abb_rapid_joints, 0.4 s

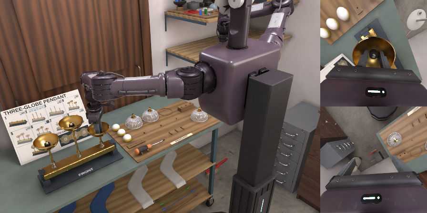R joints -24 129 23 109 -76 32 157, 424 -368 364, -7 -3 -100, 48 88 -6, 110. L joints 90 57 -105 72 -76 5 156, 525 429 178, -1 0 -100, -78 62 1, 33. Torso joints 857. Base. Camera -579 797 933, 72 -49 -49, -58 -81 -4
T_ROB_R: MoveAbsJ [-23.7,128.9,22.7,109.2,-75.7,31.7,156.5], vmax, fine, tool0;
T_ROB_R: g_MoveTo 110.0;
T_ROB_L: MoveAbsJ [90.1,57.4,-105.2,71.6,-76.1,4.8,156.5], vmax, fine, tool0;
T_ROB_L: g_MoveTo 32.7;
Set_torso [856.5];
Set_base [0.0,0.0,0.0];

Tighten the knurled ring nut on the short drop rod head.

T_ROB_L: MoveAbsJ [90.1,57.3,-105.1,71.5,-76.2,4.9,156.5], vmax, fine, tool0;
T_ROB_L: g_MoveTo 0.0;
Set_base [-0.1,-0.1,0.0];
